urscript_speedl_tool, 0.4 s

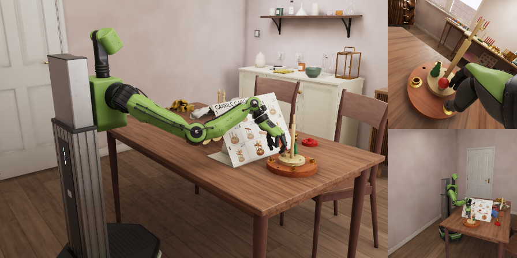R 356 588 1566, 10 99 6, 71 -3 -71, 35, tips 15 22 124, 23 71 126, 7 71 126, -10 40 66. Base. Camera 672, -1 30 95, 100 2 0

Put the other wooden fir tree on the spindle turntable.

speedl(in_tool([0.000, 0.004, -0.124, 0.02, -0.01, -0.02]), a=5)
rq_move(191)
set_thumb([0.000, 0.003, 0.000])
set_index([0.000, 0.000, 0.000])
set_middle([0.000, 0.001, 0.000])
set_ring([0.000, 0.000, 0.002])
set_base([0.000, 0.000, 0.000])
